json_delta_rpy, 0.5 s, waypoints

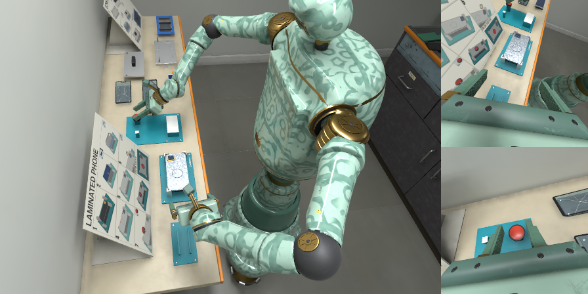R 586 -308 67, 80 0 -60, 0 -100 1, 47. L 408 198 161, 12 -73 -67, -99 -16 -1, 110. Base. Camera 456 679 1035, -16 -61 -78, -98 17 7

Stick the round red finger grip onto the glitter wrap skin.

{"right": {"position": {"x": -0.7, "y": -0.2, "z": -14.7}, "rotation": {"roll": 0.5, "pitch": 0.0, "yaw": 0.0}}, "left": {"rotation": {"roll": -0.1, "pitch": 0.0, "yaw": -0.1}}}
